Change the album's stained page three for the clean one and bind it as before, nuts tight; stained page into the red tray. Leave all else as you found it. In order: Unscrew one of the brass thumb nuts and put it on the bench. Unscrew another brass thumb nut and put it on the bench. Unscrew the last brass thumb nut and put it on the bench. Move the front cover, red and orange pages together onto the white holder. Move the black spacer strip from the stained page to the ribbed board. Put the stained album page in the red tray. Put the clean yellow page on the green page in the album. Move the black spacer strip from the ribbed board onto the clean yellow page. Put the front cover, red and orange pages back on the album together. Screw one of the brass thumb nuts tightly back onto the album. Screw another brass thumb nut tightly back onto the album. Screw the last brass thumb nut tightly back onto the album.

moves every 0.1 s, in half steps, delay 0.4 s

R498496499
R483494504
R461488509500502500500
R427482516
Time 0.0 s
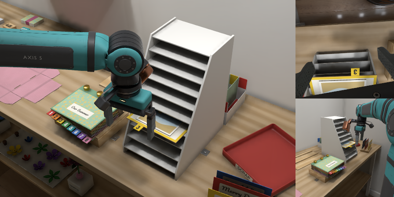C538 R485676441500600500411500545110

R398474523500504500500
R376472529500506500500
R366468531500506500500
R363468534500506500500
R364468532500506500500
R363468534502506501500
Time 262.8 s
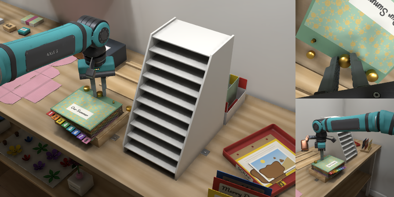C538 R457699510500600500400500504019

R501498498500652500500
R499498497498652499500
R499498497498652499500
R499498497498652499500
R499498497498652499500
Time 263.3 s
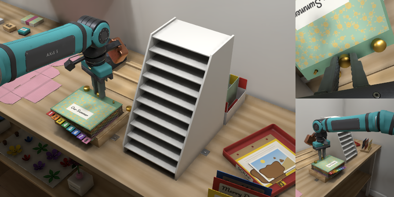C538 R457700510500600500453500588019

R499498497498652499500
R499498497498652499500
R499498497498652499500
R499498497498652499500
R499498497500652500500
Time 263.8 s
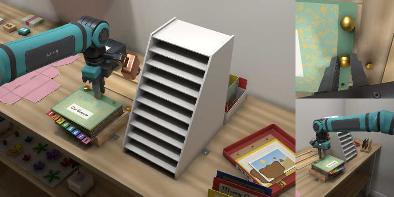C538 R457700510500600501553500585019

R499498497499644502500
R499498497499606502500
hold
R499498497500524500500
R499498497500506500500
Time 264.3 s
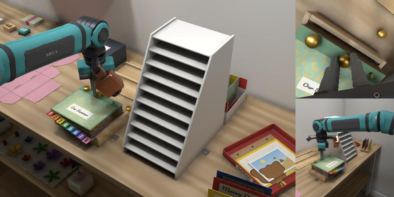C538 R457700510501600500600499507019

hold
hold
R499498497500452500510
R499498497500406500507
R498498499500366500500
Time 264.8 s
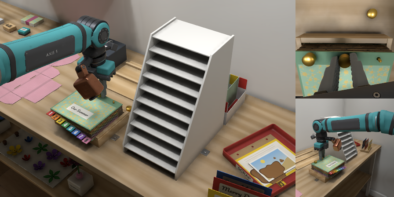C538 R457700510500600500592500461019

R498496499500352500500
R498496499500348500500
R498496499500348500500
R498498499500348500500
R498498499500348500500
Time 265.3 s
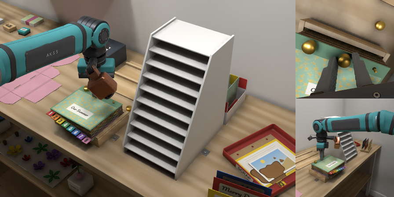C538 R457700510500600500600500508026

R498498499501348498500
R499496497501348498500
R499496497502348501500
R499496497502348501500
R498498499502348501500
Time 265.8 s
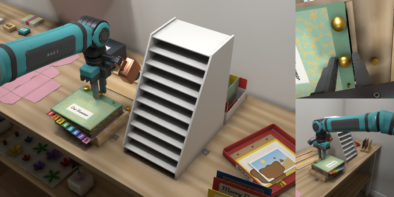C538 R457700510500600500543501590026

R498498499500348500500
R498498499500348500500
R498498499500348500500
R499498497500348500500
R499496497502348501500
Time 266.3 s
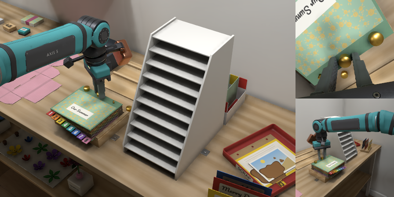C538 R457700510500600500444500583026

R499496497500348500500
R500496500499348502500
R498498499500348500500
R498498499499348502500
R498498499500348500500
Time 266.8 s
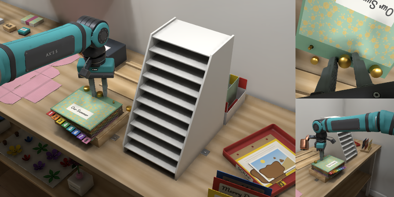C538 R457700510501600500400501493026

R498496499500348500500
R500498500500348500500
R498498499500364500500
R499498497500442500500
R499498497500532500474
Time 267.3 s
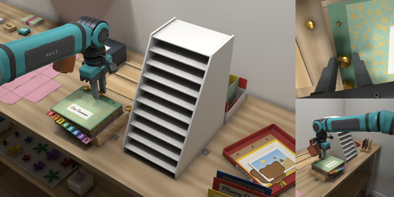C538 R457700510500600500466500406026

R499496497500606500500
R498496499500640500500
R498496499500650500500
R498496499500652500500
R498496499500652500500
